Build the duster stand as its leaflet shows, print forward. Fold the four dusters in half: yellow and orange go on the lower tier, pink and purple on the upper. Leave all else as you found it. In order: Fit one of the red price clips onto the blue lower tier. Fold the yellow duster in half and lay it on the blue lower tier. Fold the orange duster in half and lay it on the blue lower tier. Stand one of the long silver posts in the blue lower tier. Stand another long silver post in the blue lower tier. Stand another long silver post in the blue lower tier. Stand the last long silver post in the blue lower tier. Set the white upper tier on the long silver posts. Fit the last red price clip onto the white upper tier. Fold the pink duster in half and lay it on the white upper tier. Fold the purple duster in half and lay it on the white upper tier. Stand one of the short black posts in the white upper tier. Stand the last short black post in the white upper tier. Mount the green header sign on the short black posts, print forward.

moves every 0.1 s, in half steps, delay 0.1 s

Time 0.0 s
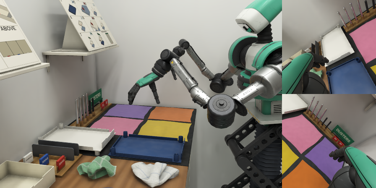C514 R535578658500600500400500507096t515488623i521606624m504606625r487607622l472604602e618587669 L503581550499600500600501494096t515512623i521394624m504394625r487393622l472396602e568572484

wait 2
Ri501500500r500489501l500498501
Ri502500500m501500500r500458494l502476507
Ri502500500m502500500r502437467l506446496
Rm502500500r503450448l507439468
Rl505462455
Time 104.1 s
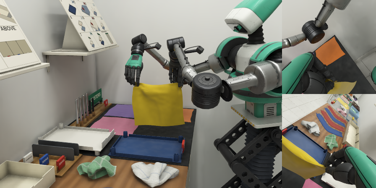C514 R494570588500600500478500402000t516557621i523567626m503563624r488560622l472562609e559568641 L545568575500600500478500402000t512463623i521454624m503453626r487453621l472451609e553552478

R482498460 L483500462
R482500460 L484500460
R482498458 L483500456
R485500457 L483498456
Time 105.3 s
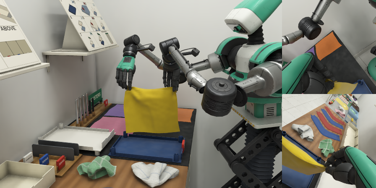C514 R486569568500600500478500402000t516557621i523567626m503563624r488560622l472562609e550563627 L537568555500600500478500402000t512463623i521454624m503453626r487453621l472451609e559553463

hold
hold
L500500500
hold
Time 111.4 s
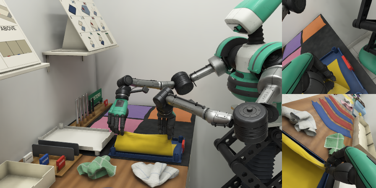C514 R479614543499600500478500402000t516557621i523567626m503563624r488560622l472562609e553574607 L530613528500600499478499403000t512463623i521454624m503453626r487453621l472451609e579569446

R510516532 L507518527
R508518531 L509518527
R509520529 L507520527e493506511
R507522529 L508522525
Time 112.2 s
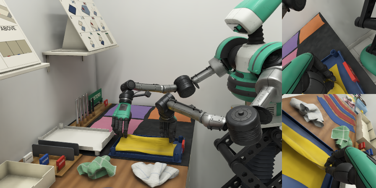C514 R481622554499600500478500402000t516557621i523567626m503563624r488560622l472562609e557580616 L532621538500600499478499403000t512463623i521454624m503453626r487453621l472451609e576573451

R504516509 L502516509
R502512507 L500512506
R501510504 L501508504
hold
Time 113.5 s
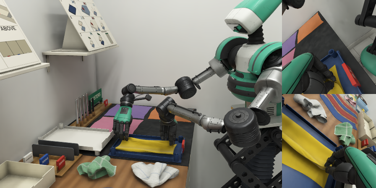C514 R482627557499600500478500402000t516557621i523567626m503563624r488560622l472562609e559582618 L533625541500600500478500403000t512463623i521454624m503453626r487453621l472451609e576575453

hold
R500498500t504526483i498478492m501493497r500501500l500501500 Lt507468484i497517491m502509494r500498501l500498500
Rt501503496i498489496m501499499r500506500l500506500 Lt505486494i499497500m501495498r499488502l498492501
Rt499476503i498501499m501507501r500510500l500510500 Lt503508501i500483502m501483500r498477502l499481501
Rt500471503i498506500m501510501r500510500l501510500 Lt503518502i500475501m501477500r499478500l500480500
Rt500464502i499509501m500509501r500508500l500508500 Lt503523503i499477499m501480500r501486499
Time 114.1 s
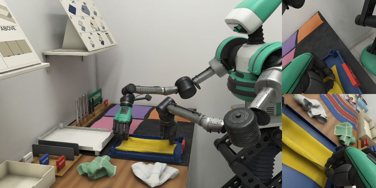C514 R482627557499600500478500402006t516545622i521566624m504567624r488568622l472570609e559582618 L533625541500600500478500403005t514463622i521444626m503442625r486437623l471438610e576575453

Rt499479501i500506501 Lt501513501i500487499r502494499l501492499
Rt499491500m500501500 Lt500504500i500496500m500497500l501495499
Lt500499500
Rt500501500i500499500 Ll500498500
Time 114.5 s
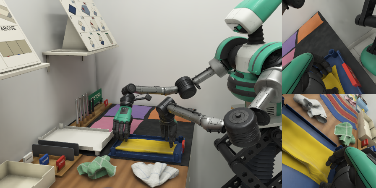C514 R482627557499600500478500402040t515519624i521574626m504574625r488574622l472575609e559582618 L533625541500600500478500403039t515480624i521426625m504426625r487427622l472426609e576575453

Rt500501500
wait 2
R501486502i500501500 L501486502t500501500m500499500r500499499
R502472507t500499500i500502500m500501500r500502500l500502500 L503470505t500502500i500498500m500498500r500498499l500498500
R505456514 L505456512r500498500
R509452519t500498500e499488527 L507450519r500498500
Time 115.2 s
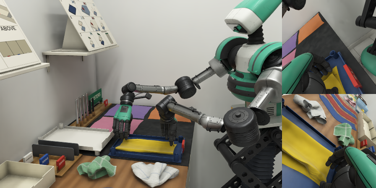C514 R482624558499600500478500402039t515520624i521574626m504574625r488574622l472576609e559582619 L533623541500600500478500403039t515480624i521426625m504426625r487426621l472424609e576574453

R513454530m500501500 L513450530
R518462542 L516458540
R523470552 L521468553
R529474562 L524474564
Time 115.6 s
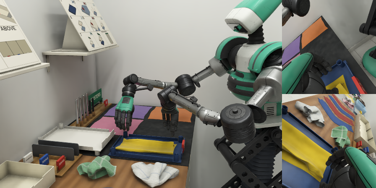C514 R485615564499600500478500402041t515519624i521575626m504575625r488576622l472577609e560581625 L535613547500600500478500403041t515481624i521425625m504425625r487424621l472422609e573572455

R532478573 L531478577
R537482580 L536482584e468500551
R535488578 L534488582
R533494569 L528492574
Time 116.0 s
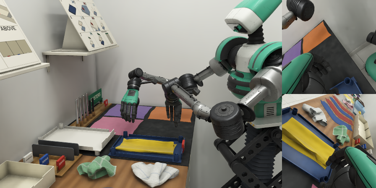C514 R491610578499600500478499402042t515518624i521575626m504575625r488576622l472577609e566582637 L541609562500600499478499403041t515481624i521425625m504425625r487424621l472422609e566573464

R525498554 L524496558
R518498540 L520498543
R510498523501500498500 L510498523
hold
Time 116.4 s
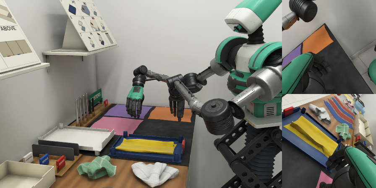C514 R496609590499600500478499402042t515518624i521575626m504575625r488576622l472577609e572582646 L546608575500600499478499402041t515481624i521425625m504425625r487424621l472422609e562573474

hold
hold
hold
R502500494 L497500495
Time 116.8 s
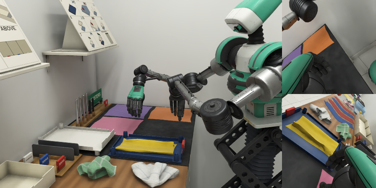C514 R497609591500600500478500402042t515518624i521575626m504575625r488576622l472577609e573582646 L546608576500600500478500402041t515481624i521425625m504425625r487424621l472422609e562574475

R505500491502500499500 L492500490498500499500t500501500m500499500
R506500485504500499500 L488500482
R507500481504500499500 L485500479496500501500i500499500r500499500l500499500
R509500475506500500500 L480500474496500501500
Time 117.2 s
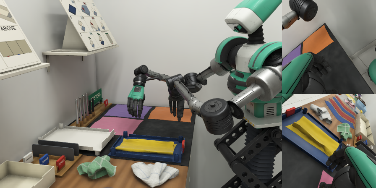C514 R498609590500600501478501402042t515518624i521575626m504575625r488576622l472577609e572582646 L545608574500600499478499402042t515482624i521425625m504424625r487424621l472422609e562573474

R511500474509500498500i500501500l500501500 L477500471494500500500t500501500i500499500m500499500r500499500l500498500
R513502468509500496500 L474502466493500502500i500499500l500499500
R513504466511500497500 L472504464491500502500t500502500i500499500m500498500r500499500l500499500
R514506464511500499500 L470504463491500502500i500499500m500499500
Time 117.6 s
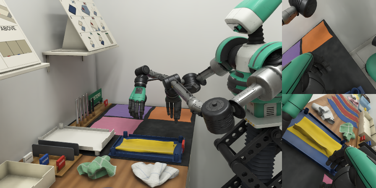C514 R500610584501600507478507403042t515518624i521575626m504575625r488576622l472578609e571582644 L540608568499600495478495403044t515482624i521424625m504424625r487423621l472421609e562572471

R513506466511500499500 L472504464491500502500t500502500i500498500m500499500r500498500l500499500
R511506468511500497500 L474506466493500502500i500499500l500499500
R510508470511500497500m500501500r500501500 L475506469493500502500i500499500m500499500l500498500
R510510472511500499500 L477508469491500502500t500501500i500499500
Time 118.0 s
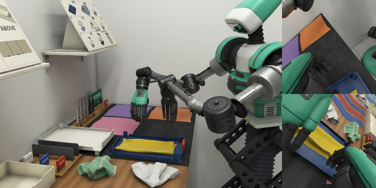C514 R502611578503599515478515404042t515518624i521576626m504575625r488576622l472578609e568582640 L535609560498599489478489403047t515484624i521422625m504422625r487422621l472420609e563570468

R509510475511500499500 L481508472491500502500t500501500m500498500r500499500
R507510475511500497500 L482510474491500502500t500501500i500499500l500499500
R504512476511500497500 L483510477491500504500t500502500i500498500r500498500l500499500
R504512476511500499500 L485512479491500504500
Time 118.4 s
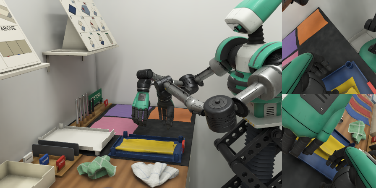C514 R504613572505597523479523405043t515518624i521576626m504576625r488576622l472578609e565582636 L530611554497599483478483404049t515485624i521421625m504421626r487421621l472418609e563568467

R503512480511500499500t500499500 L489512480491500502500m500499500l500499500
R501514482511500497500 L490512483491500502500
R500514484509500496500 L491512485493500502500t500501500i500499500m500499500r500499500l500499500
R498518485506500500500 L493514488493500502500l500499500
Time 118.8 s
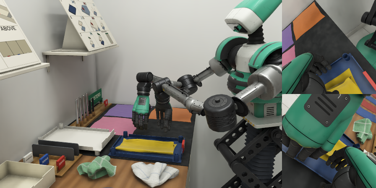C514 R505616568507595531479531407043t515518624i521576626m504576625r488576622l472578609e563582631 L527613550495597477479477405052t515487624i521420625m504420626r487419621l472417609e563568466

R499526487 L497516489493500502500
R498534491 L498524491
R498536491500500500500 L500536492
R498534491 L500542494e505508497
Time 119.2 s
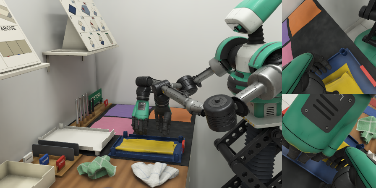C514 R504621566507594533479534408043t515518624i521576626m504576625r488576622l472578609e562583628 L526617547494596473479472406053t515487624i521419625m504419625r487419621l472416609e563568466

R497526489 L498540491
R496516484 L497526489
R496506476 L496514482
R494500469 L495504472
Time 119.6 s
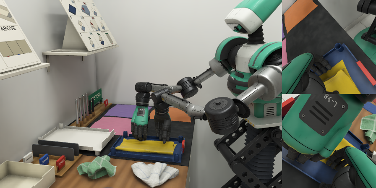C514 R504627563508594534480534408043t515518624i521576626m504576625r488576622l472578609e563584626 L526625545494596473479472406053t515487624i521419625m504419625r487419621l472416609e564570465

R492500467 L493502463
R492500467 L491500464
R495502474 L491502471
R495504480 L494504476
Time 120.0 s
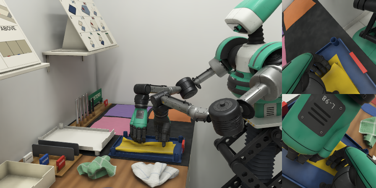C514 R503627557507594533480534408043t515518624i521575626m504576625r488576622l472578609e560584620 L524626539494596473479473406053t515487624i521419625m504419625r487419621l472416609e566570461

R496504484 L497506481
R497504489 L497504487
R498502491 L498502491
L499502496
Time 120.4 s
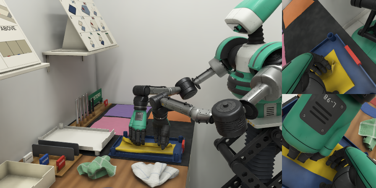C514 R502628553507594534479534408043t515518624i521575626m504576625r488576622l472578609e559583617 L523627535494596473479472406053t515487624i521419625m504419625r487419621l472416609e568569459

R501500498i500501500
hold
hold
R500502500
R500504500 L500504500
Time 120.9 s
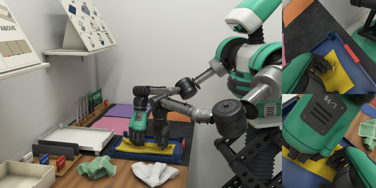C514 R502628553507594533480534408043t515518624i521576626m504576625r488576622l472578609e559583616 L523627534494596473479472406053t515487624i521419625m504419625r487419621l472416609e568569459

R500504500 L500506500
R502506501 L502506501
R501506504i500502500 L501506502m500499500
R502506509 L501508504
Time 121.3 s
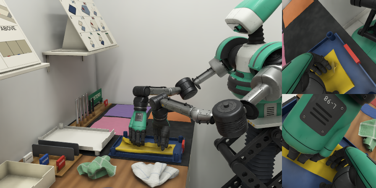C514 R502629552507594533479534408043t515518624i521575625m504576625r488576622l472578609e560583616 L523627534494596473479473406052t515487624i521420625m504420625r487419621l472416609e568570459

R503506513 L502508507i500498500m501497500
R504506516 L503506511i500496500
R504506516i501503500 L503506513
R502508517m500501500 L503506513i500495500m500496501
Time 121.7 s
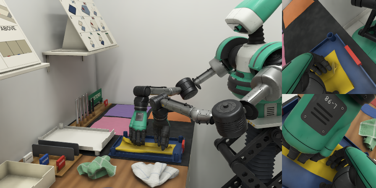C514 R502629554507594533479533408043t515518624i521575625m504576625r488576622l472578609e560584618 L524628536494596474479473406051t515487624i521422625m504420624r487419621l472416609e568570460

R502506515 L504506509i500494500
R503506511i500504501m500501501 L502506507i500494501
R502506507 L501508504m499496501
Li500495501
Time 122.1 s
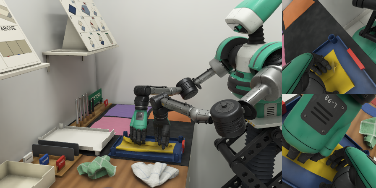C514 R502629556507594533479533408043t515518624i521576625m504576625r488576622l472578609e561584620 L524627538494596474479473406052t515487624i521420625m504420625r487419621l472416609e567570461

L500508500i500494500m499496501
hold
Li500493500
R501502504 Lm500495502
R501496504 L501506498501500498500i500494501m500496502
R499486502m499501500
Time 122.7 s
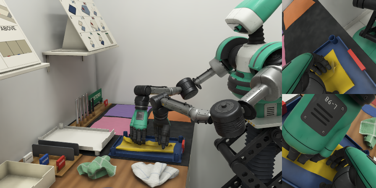C514 R503629556507594533479533408044t515518624i521576625m504576626r488576622l472578609e561584620 L524627538494596474479473406053t515487624i521419625m504419625r487419621l472416609e567571461

R498478499 L501504498502500499500t500499500i500497500m500498500r500501500l500502500
R499478498i500499500m500500499 L501504498504500499500i500501500m500499500l500501500
R499484498496500501500i500498500 L501502498507500498500m500501500l500501500
R496490493491500502500 L501498498507500498500t500497500m500501500r500504500l500504500
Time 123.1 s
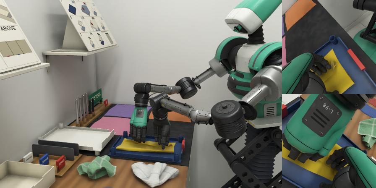C514 R503625557507594533479534408045t515518624i521579626m503577626r488576622l472578609e560583620 L524627538495597477479476405054t515487624i521417626m504418625r487419621l472417609e568571460

R492496490487500503500 L499496498507500498500t501490499i500504499m500503499
R490500485485500502500 L499496498509500498500t500499500i500501499m500501499r500501500l500501500
R486502482485500502500 L501498498511500499500i500502500m500501500r500498500l500498500
R485502477484500504500 L501500498511500499500
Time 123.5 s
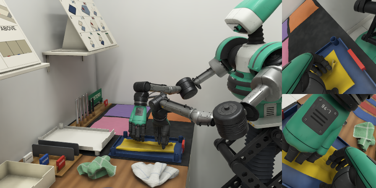C514 R501624554506597525479526406044t515517624i521577626m504577625r488576622l472578609e561584621 L524627538496598483478482404045t515481624i521421625m504421625r487422621l472421609e569572459

R485502477484500504500 L500500500511500497500r500499500
R485502477484500504500 L499502498509500496500m500501500
R483502479486500505500 L501500498509500498500
R484504481486500505500 L499500498509500498500
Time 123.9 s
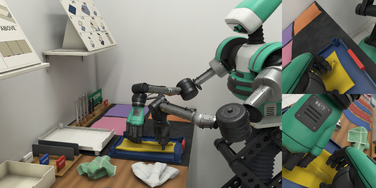C514 R498625549504599515478515404044t515517624i521577626m504577625r488576622l472578609e561585619 L524627538498599490478490403049t515485624i521421626m504421625r487420621l472419609e571573457

R488504484484500504500 L500500500511500497500i500501500r500501500
R493504488485500502500 L500502500511500497500
R496506493485500502500 L501504498509500498500
R497512497 L499504498507498498500
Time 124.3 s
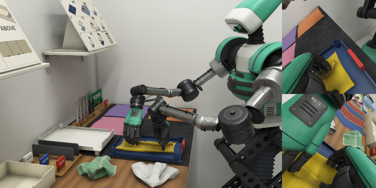C514 R495626545501600505478505403044t515517624i521577626m504577625r488576622l472578609e562586617 L524627538500600497478497403048t515485624i521422626m504421625r487421621l472419609e573574456

R498520499 L501506498506498500500
R502526501 L502510501504500499500
R502528501 L502514501
R500522500 L500514500
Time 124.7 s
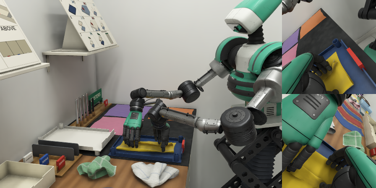C514 R495629545501600500478501402044t515517624i521577626m504577625r488576622l472578609e564588617 L524629538501600502478502402048t515485624i521422626m504421625r487421621l472419609e574575456

R500514500 L500512500
R499514502500500500500
Rm500500501 L501512498498500499500
Lt500499501i501499500
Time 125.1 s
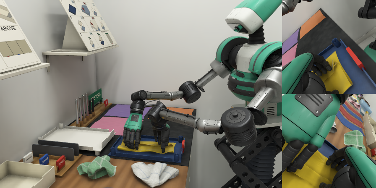C514 R495631545500600500478500402044t515517624i521576625m504577625r488576622l472578609e564588617 L524630538500600502478502402048t515486624i521423625m504422625r487421621l472419609e574576456

Ri500501500m500500501 Li501498500
hold
R499514502t500501501 Lt501499500m501499501
Lt501499500
Rt500499500i500504500m500503500r500503500l500503500 Lt501501500i500496500m500497501r500498500l500498500
R501514504 L500512500t501502500
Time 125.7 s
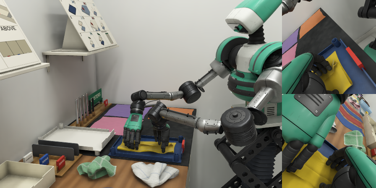C514 R495631544500600500478500402044t515517625i521576625m504576625r488576622l472578609e564588617 L524630538500600502478501402048t515485625i521422625m504422625r487421621l472419609e574576456

R500514506t501497500i500505500m500505500r500503500l500503500 L501512502t501504500i500494500m500495501r500496500l500497500
R500514508t501495500i500507500m500506500r500503500l500503500 L501512504t501505500i500494500m500493501
R502514509t501493501i500507500m500506501 L501512504t501505500m500492501r500497500l500498500
R502514509t501490501i500509500m500508501r500504500l500504500 L501512504t501507500m500490501r500497500l500497500
